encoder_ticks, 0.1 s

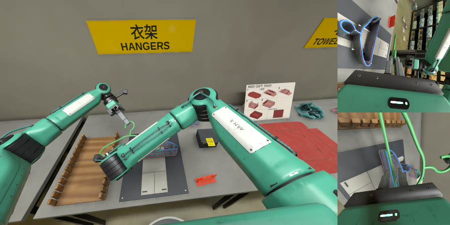R joints 85 -8 -112 105 44 -91 32, 466 151 182, 65 0 -76, 76 0 65, 24. L joints 67 34 -67 70 126 -104 -32, 588 162 276, -62 -57 -53, -65 -1 76, 6. Torso joints 755. Base. Camera 139 -6 743, 73 -8 -68, -11 -99 0
3018,1952,776,3240,2547,1011,2408,24,2813,2436,1286,2846,3483,862,1681,6,755,0,0,2048

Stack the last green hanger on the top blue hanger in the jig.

3018,1951,776,3239,2548,1011,2408,0,2813,2435,1286,2845,3483,862,1681,0,755,0,0,2048
